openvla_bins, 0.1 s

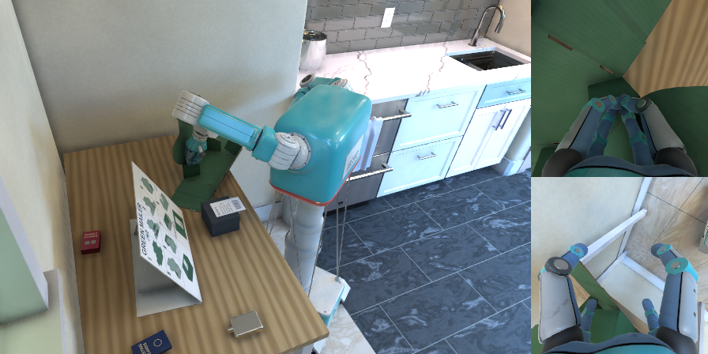R -35 -139 1903, -67 48 57, -4 74 -67, 110, tips 0 -62 123, 61 0 124, 0 62 124, -61 0 123. L -312 -63 1642, -38 76 53, -39 39 -83, 2, tips 0 8 125, 3 0 121, 0 -8 124, -5 0 126. Base. Camera 1870, 7 -78 -62

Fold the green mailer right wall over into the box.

130 130 133 132 120 131 222 128 128 128 128 128 128 128 128 128 128 128 128 128 128 128 128 128 128 0 128 128 128 128 128 128 128 128 128 128 128 128 128 128 128
